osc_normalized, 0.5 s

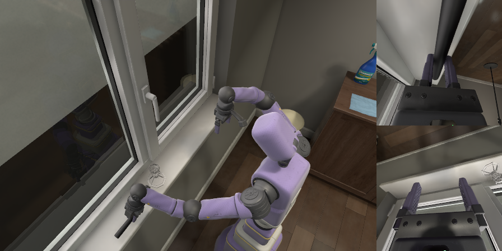R 327 -17 291, 0 0 -100, 0 100 0, 68. L 422 469 51, 10 33 -94, -98 -14 -15, 19. Camera -49 617 1122, 44 -49 -75, -75 -66 -1

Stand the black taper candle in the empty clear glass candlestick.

[0.002, 0.000, -0.001, 0.000, 0.000, 0.000, -1.00, -0.004, -0.007, 0.019, -0.014, -0.027, 0.014, 1.00]
